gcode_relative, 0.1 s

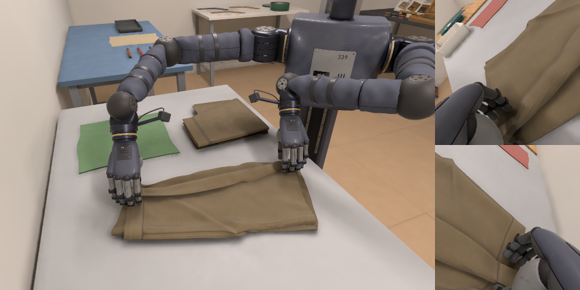R 619 -433 29, 0 0 -100, 89 45 0, 43, tips 15 17 124, 21 76 125, 4 76 125, -12 76 121, -27 78 109. L 372 -92 28, 0 0 -100, -94 -35 0, 47, tips 15 -15 125, 21 -78 126, 4 -78 125, -13 -78 121, -28 -80 109. Base. Camera 1061 -74 534, -79 -25 -56, -31 95 0

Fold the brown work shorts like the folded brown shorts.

T1 G91 G1 X0.2 Y-0.2 Z7.7 A0.0 B0.0 C0.0 S43.0
T2 G91 G1 X0.0 Y-0.3 Z7.7 A0.0 B0.0 C0.0 S47.4
